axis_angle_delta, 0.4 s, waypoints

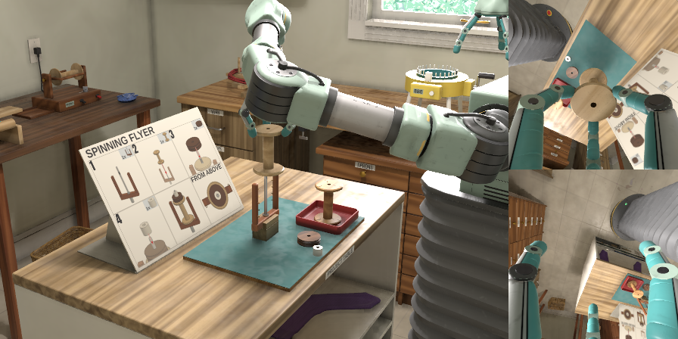R 306 -423 413, 0 0 -100, 0 100 0, 142, tips 0 -82 147, 71 41 147, -71 41 147. L 510 232 309, -1 0 -100, 25 97 0, 63, tips 0 40 146, 34 -19 146, -34 -19 146. Base. Camera -394 1289 745, 62 -70 -36, -75 -67 0

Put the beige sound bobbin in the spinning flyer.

right position: 0.0 -0.1 0.0; rotation: 0.93 -0.35 0.03 0.1
left position: 4.9 -5.2 2.2; rotation: 0.10 -0.99 0.05 0.3; gripper: 4.8; thumb: 0.0 -1.5 -0.4; index: -1.9 1.0 -0.5; middle: 1.9 1.1 -0.5
base: 0.0 0.0 0.0
